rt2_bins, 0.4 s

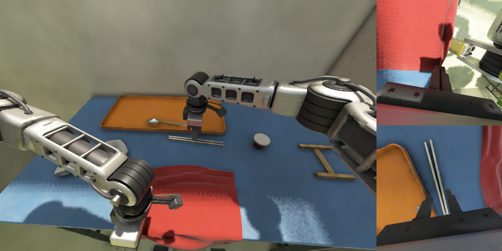R 495 -8 48, 0 0 -100, -99 11 0, 34. L 172 135 23, -24 14 -96, -97 1 24, 2. Base. Camera 121 4 466, 70 3 -71, 4 -100 0

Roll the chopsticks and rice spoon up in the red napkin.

0 127 118 121 170 124 128 176 128 128 128 128 128 128 255 128 128 128
